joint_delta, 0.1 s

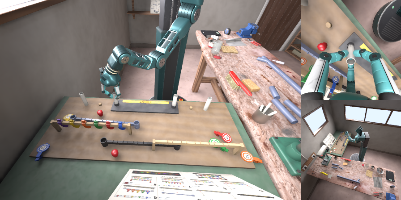R joints 61 49 75 -20 -88 -152, 328 -522 97, 1 0 -100, 8 100 0, 15, tips 0 -16 151, 14 8 151, -14 8 151. Torso joints 557. Base. Camera 913 -495 612, -68 21 -71, 29 96 1

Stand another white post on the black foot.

R500499498500501501485t500510495i487493492m514492492
